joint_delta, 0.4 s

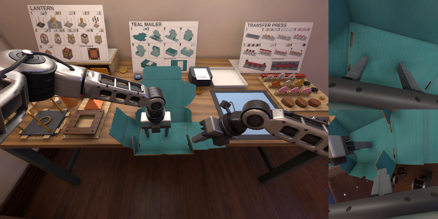R joints 46 55 -69 119 76 -56 48, 366 -97 906, 9 57 -82, 15 -82 -55, 0. L joints 84 17 -116 88 85 -62 79, 426 52 835, 0 0 -100, 10 -100 0, 68. Torso joints 465. Base. Head 3 48. Camera 116 5 1336, 67 3 -74, 5 -100 0

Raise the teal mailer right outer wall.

R386594457651071502686501 L484493493482495511494501 T499 E501500
